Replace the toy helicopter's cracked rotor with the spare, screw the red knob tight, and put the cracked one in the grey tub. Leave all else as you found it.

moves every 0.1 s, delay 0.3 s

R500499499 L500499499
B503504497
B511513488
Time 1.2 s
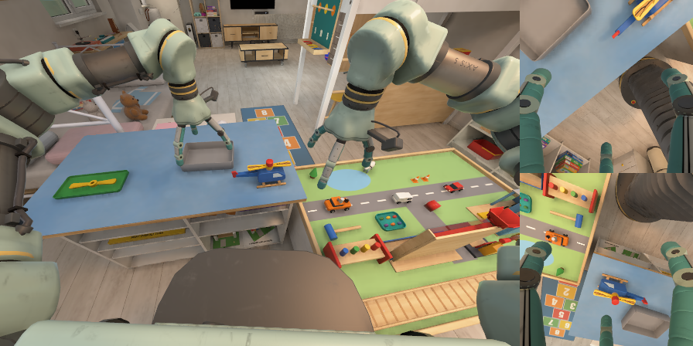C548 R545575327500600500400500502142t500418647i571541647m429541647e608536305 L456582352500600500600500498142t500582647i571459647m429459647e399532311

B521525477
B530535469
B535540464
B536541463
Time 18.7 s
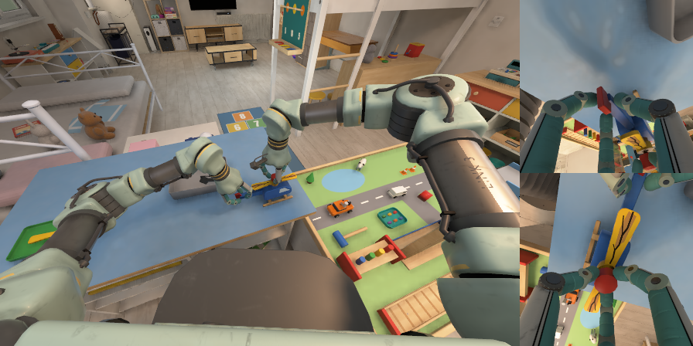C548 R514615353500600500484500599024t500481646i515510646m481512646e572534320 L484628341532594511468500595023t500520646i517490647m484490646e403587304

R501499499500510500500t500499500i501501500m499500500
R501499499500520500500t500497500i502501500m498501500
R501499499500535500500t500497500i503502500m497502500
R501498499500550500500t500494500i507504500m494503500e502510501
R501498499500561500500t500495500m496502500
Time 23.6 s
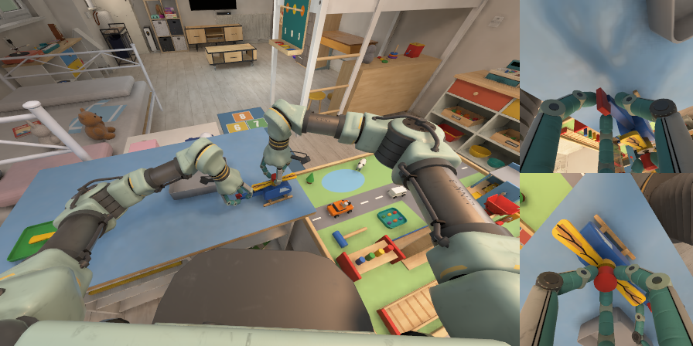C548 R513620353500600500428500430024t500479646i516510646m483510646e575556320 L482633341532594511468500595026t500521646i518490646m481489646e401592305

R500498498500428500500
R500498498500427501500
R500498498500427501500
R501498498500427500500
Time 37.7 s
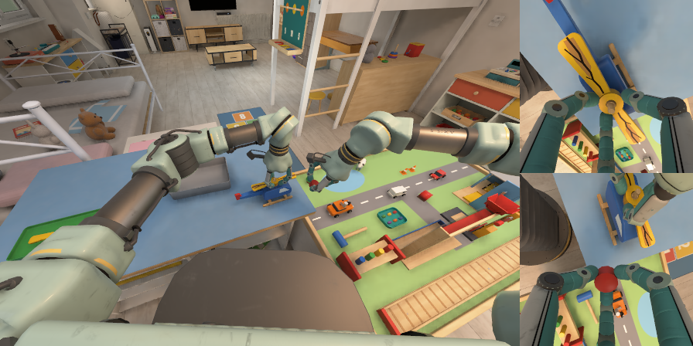C548 R545614340468594513547503588024t500480646i518510646m483510646e620546292 L513625352500600500466500594028t500530647i516491647m485491647e448570325

L493469497t500491497i493507496m508506496
L482468493m507506496
L464473486i494508496
L447482479500501500500
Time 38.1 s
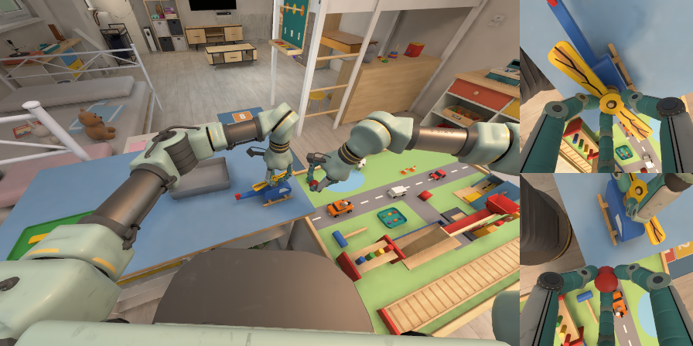C548 R545614340468594513547504588024t500480646i518510646m483510646e620546292 L513620352500600500466500594024t500529646i513490646m487492646e448568325

L437490476
L433497474
L433503474499501500500
L434507474
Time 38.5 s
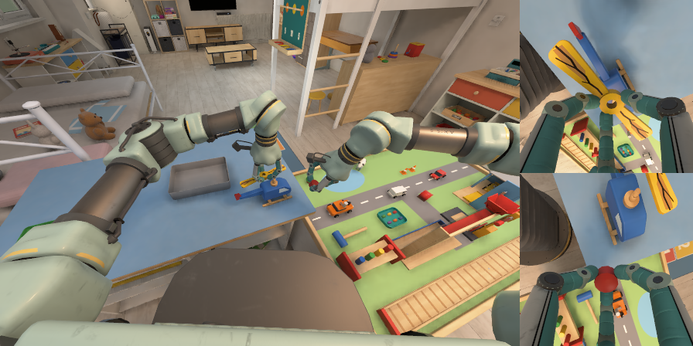C548 R545614340468594513547504588024t500480646i518510646m483510646e620546292 L500612347500600501466499594024t500529646i514491646m487492646e436563326

L435512475i495508496m506506496
L437517475500501500500
L438524476
Ri492496497m508493496 L442530477500501500500
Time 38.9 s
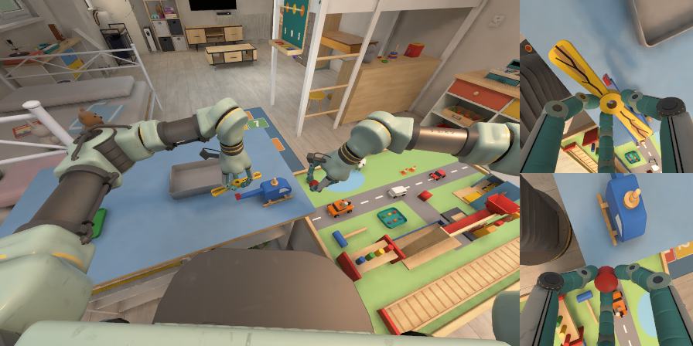C548 R545614340468594513547503588024t500480646i518510646m483510646e621546292 L475614338500600500467500595024t500529646i514491646m487493646e408565318

L447539479499501501500
L456547483
L469553487i495508497m504506497
L480551492
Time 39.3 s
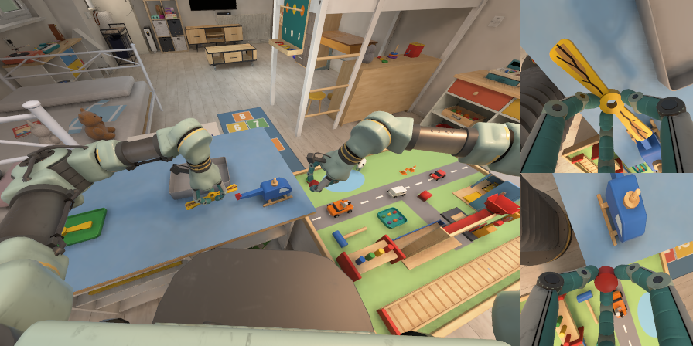C548 R545614340468594513547503588024t500480646i518510646m483510646e621546292 L457623331501600501468500595024t500529646i514491646m488493645e393568309

L491541495
L496528498
L500514499501501500500
hold
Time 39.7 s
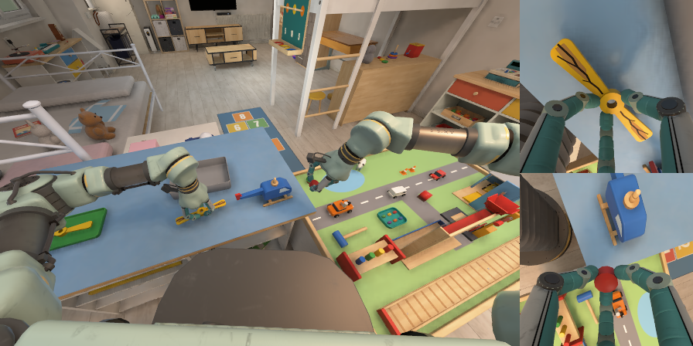C548 R545614340468594513547503588024t500480646i517510646m483510646e621546293 L447640327500600500469500595024t500529647i515492646m487493645e383577299

hold
L500499499
hold
Lt500491497i495506497m503505498
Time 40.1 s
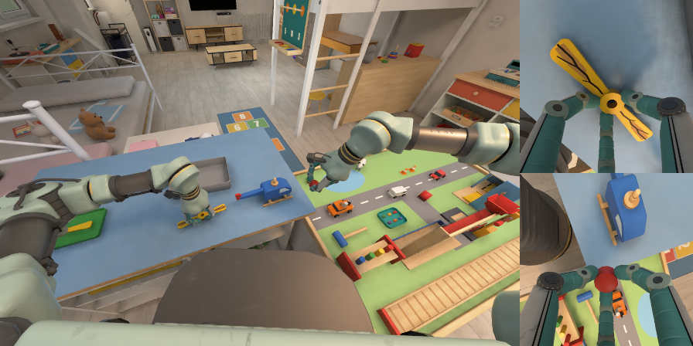C548 R545614340468594513547503588024t500480646i517510646m483510646e621546292 L446646327500600500470500595024t500529647i515492646m487493645e383581297

L500499499500498500500t500496499i498503499m501502499
L500499499500497500500t500501500i501500500m499500500
L500498499500497500500t500502500i502499500m499499500
L499496499t500503500i503499500m498499500
L492487498t500504500i504498500m496498500
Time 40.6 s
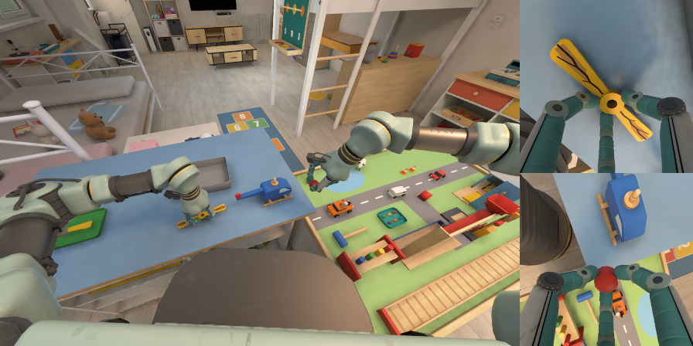C548 R545614340468594513547503588024t500480646i517510646m483510646e621546293 L446646327500600500469500595025t500529647i514491646m487493646e383581297

L481475497t500509500i514493500m485491500
L464472495t500513500i518490501m481489501
L448477492t500508500m484491501
L437484490t500501500i508495500
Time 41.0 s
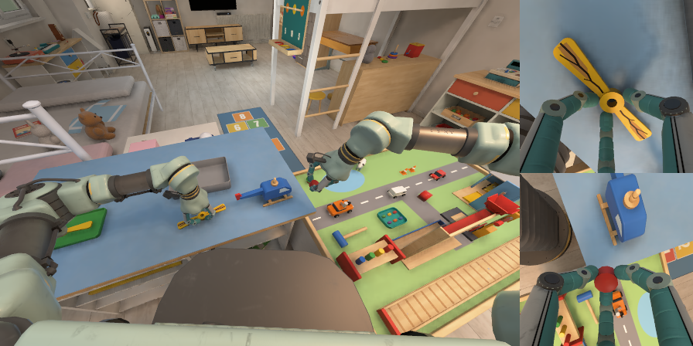C548 R545614340468594513547503588024t500480646i517510646m483510646e621546292 L445645327500600500467500594031t500533647i517490646m485491646e382580297

L432489490t500497500
L431492490m498499500
L431494491
Rt499507498i492496496m509494496 L431494491
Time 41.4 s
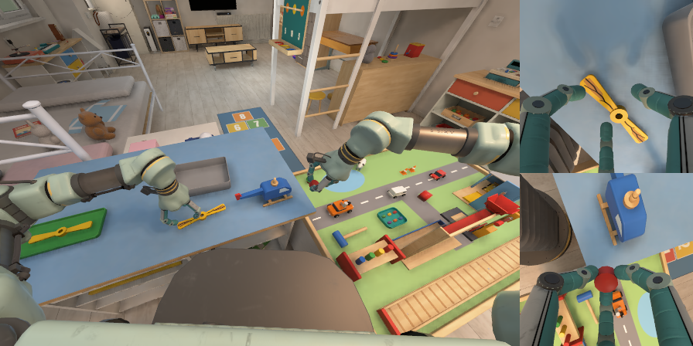C548 R545614340468594513547503588024t500480646i517510646m483510646e621546292 L430637325500600500467500594065t500543647i534480647m467481647e371573287

L431495490
L431496490
L432497490
L432498490
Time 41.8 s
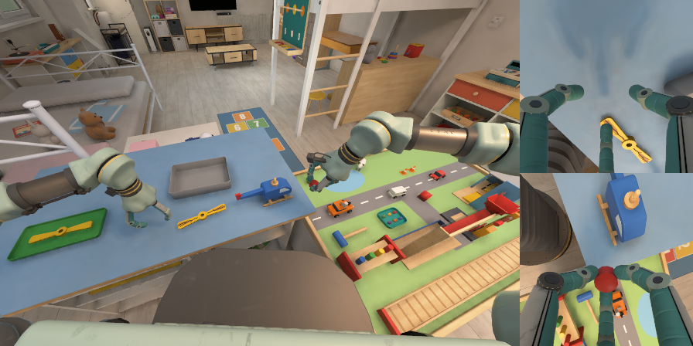C548 R545614340468594513547503588024t500480646i517510646m483510646e621546293 L406635323500600500467500594065t500541647i535480647m465480647e361566270

L432498490
L431498490
L431498490
L431499490
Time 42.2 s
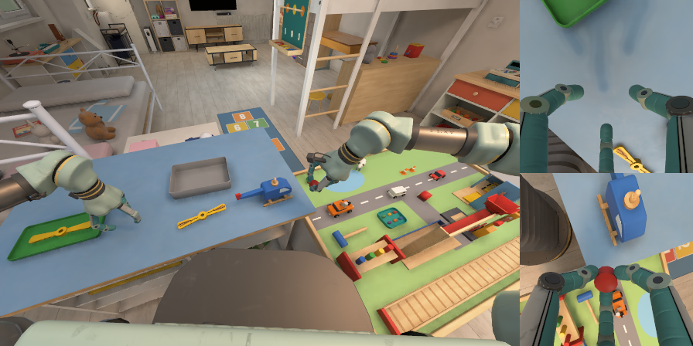C548 R545614340468594513547503588024t500480647i517510646m483510646e621546293 L383634320500600500467500594065t500541647i535480647m465480647e356560256

L432500490
L432501490
L433501490
L440502491
